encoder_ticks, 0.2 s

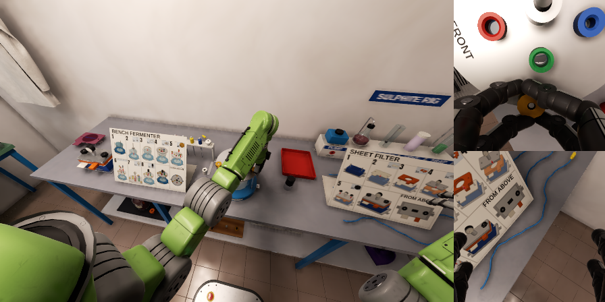R joints 49 -5 82 60 132 126 -130, 424 -613 1119, 33 -47 -82, -82 -57 0, 126, tips 18 -74 147, 18 74 147, -18 74 147, -18 -74 147. L joints -23 23 68 19 125 142 -53, 572 -14 1007, 0 0 -100, 93 -36 0, 0, tips 21 -1 140, 18 -12 146, -18 0 142, -18 12 146. Torso joints 718. Base. Camera 112 14 1568, 69 15 -70, 21 -98 0
2602,1986,2976,2731,3545,3487,567,126,18,-74,147,18,74,147,-18,74,147,-18,-74,147,1783,2313,2820,2261,3467,3659,1444,0,21,-1,140,18,-12,146,-18,0,142,-18,12,146,718,0,0,2048

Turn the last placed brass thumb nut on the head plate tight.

2601,1987,2976,2730,3544,3487,568,126,18,-74,147,18,74,147,-18,74,147,-18,-74,147,1784,2319,2816,2257,3468,3656,1436,24,19,23,147,18,-19,146,-18,-22,147,-18,19,146,718,0,0,2048
